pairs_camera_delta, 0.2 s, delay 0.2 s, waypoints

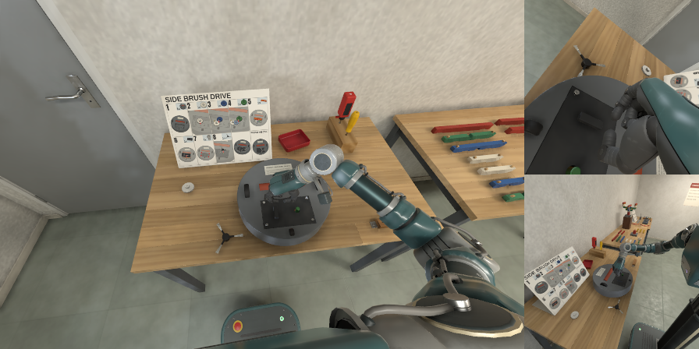R 59 90 661, -1 60 80, -100 1 -2, 6, tips 17 31 105, 18 60 106, 6 43 73, -10 40 65, -21 39 59. Base. Camera 1492, 0 -59 -81

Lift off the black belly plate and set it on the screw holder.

position x=-15 y=+22 z=+7 rotation rx=+0.9 ry=-2.6 rz=-4.3 grip=+5 thumb thumb_x=+0 thumb_y=-3 thumb_z=+2 index index_x=-1 index_y=+4 index_z=+2 middle middle_x=+0 middle_y=+0 middle_z=+2 ring ring_x=-1 ring_y=+0 ring_z=+1 little little_x=+0 little_y=+0 little_z=+1 | base forward=+1 left=+0 turn_left=+0.0
